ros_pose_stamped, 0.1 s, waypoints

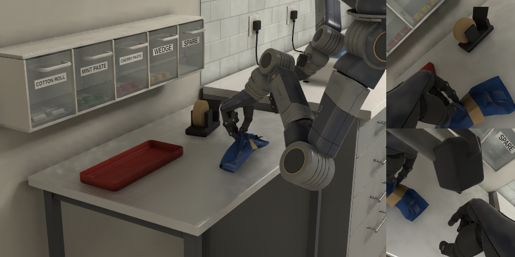R 365 -61 963, 0 -1 -100, 99 -13 0, 19, tips 15 23 125, 15 71 126, 6 43 74, -10 40 66, -22 39 60. L 441 97 928, 0 0 -100, -100 9 0, 0, tips 17 -40 123, 24 -53 125, 4 -43 124, -10 -43 56, -22 -42 51. Base. Camera -152 1496 1443, 44 -84 -31, -89 -46 -1
right_pose: {position: {x: 0.3652, y: -0.0606, z: 0.9632}, orientation: {x: 0.753, y: 0.658, z: -0.003, w: 0.002}}
right_gripper: {position: 0.0195}
right_thumb: {thumb_x: 0.0153, thumb_y: 0.0229, thumb_z: 0.1247}
right_index: {index_x: 0.0149, index_y: 0.0712, index_z: 0.1257}
right_middle: {middle_x: 0.0064, middle_y: 0.0435, middle_z: 0.0740}
right_ring: {ring_x: -0.0097, ring_y: 0.0404, ring_z: 0.0663}
right_little: {little_x: -0.0217, little_y: 0.0394, little_z: 0.0597}
left_pose: {position: {x: 0.4410, y: 0.0970, z: 0.9283}, orientation: {x: -0.675, y: 0.738, z: 0.000, w: 0.000}}
left_gripper: {position: 0.0000}
left_thumb: {thumb_x: 0.0166, thumb_y: -0.0404, thumb_z: 0.1232}
left_index: {index_x: 0.0238, index_y: -0.0530, index_z: 0.1249}
left_middle: {middle_x: 0.0038, middle_y: -0.0435, middle_z: 0.1242}
left_ring: {ring_x: -0.0103, ring_y: -0.0426, ring_z: 0.0561}
left_little: {little_x: -0.0219, little_y: -0.0417, little_z: 0.0512}
base: {forward: 0.0000, left: 0.0000, turn_left: 0.000}

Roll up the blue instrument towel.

right_pose: {position: {x: 0.3655, y: -0.0607, z: 0.9632}, orientation: {x: 0.752, y: 0.659, z: -0.002, w: -0.001}}
right_gripper: {position: 0.0197}
right_thumb: {thumb_x: 0.0154, thumb_y: 0.0229, thumb_z: 0.1247}
right_index: {index_x: 0.0148, index_y: 0.0709, index_z: 0.1249}
right_middle: {middle_x: 0.0063, middle_y: 0.0436, middle_z: 0.0732}
right_ring: {ring_x: -0.0097, ring_y: 0.0405, ring_z: 0.0659}
right_little: {little_x: -0.0212, little_y: 0.0393, little_z: 0.0593}
left_pose: {position: {x: 0.4411, y: 0.0972, z: 0.9285}, orientation: {x: -0.672, y: 0.740, z: 0.000, w: 0.000}}
left_thumb: {thumb_x: 0.0168, thumb_y: -0.0515, thumb_z: 0.1191}
left_index: {index_x: 0.0222, index_y: -0.0466, index_z: 0.1223}
left_middle: {middle_x: 0.0048, middle_y: -0.0387, middle_z: 0.1214}
left_ring: {ring_x: -0.0097, ring_y: -0.0417, ring_z: 0.0573}
left_little: {little_x: -0.0213, little_y: -0.0413, little_z: 0.0514}
base: {forward: 0.0001, left: -0.0001, turn_left: 0.000}
